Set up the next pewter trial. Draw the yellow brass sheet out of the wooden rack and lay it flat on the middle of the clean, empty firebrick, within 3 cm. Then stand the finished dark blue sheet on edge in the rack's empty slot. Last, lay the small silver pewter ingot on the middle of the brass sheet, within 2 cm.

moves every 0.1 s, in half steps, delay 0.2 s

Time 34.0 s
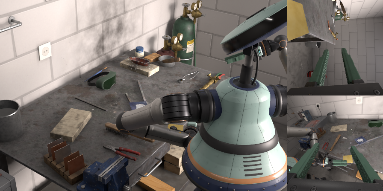C530 R591674638408538499512532594080e680709616 L564752642517514598500401514032e487717580

L462526474487478503500e510506502
L471522475490482503500e507504502
L477516483494486502500e506504500
L487508490497492503500e503502500
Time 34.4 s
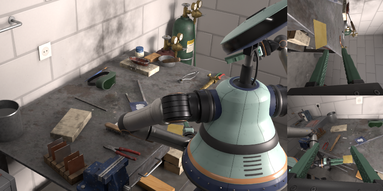C530 R591674638407538499512532594080e680709616 L554760636497525597497403525032e489719580

L493504495e501500502
hold
hold
L500502500
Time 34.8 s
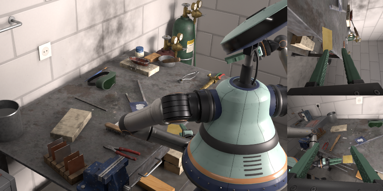C530 R591674638407538499512532594080e680709616 L551762633490528596497404527032e490719580

L500512497506500500500
L500522494511500501500
L500532494514500501500
L502538496513500502500e518528482
L498532507e510522481
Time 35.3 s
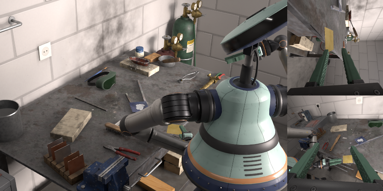C530 R591674638407538499512532594080e680709616 L551765633490523597497403523032e491721579

L496518520503500500500e504510489
L495508528
L496502530
L498500528
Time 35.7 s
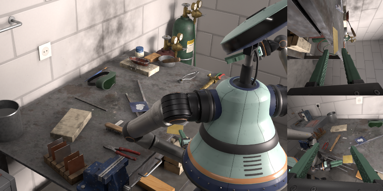C530 R591674638408538499512532594080e680709616 L551771634489517598498401517032e494726576

L498498525500500500494
L499488514
L500482506
L500488500
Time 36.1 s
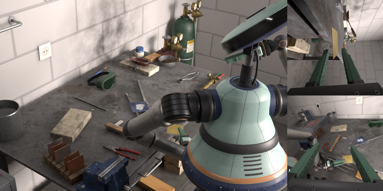C530 R591674638407538499512532594080e680709616 L550771640489517598498401517030e494725578

hold
hold
L500500500500500500473
hold
hold
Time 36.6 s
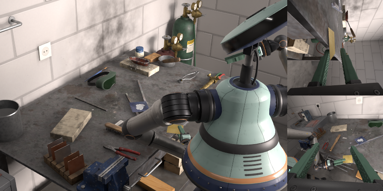C530 R591674638407538499512532594080e680709616 L550769641489517598498401517027e493724578

hold
hold
hold
L500498500
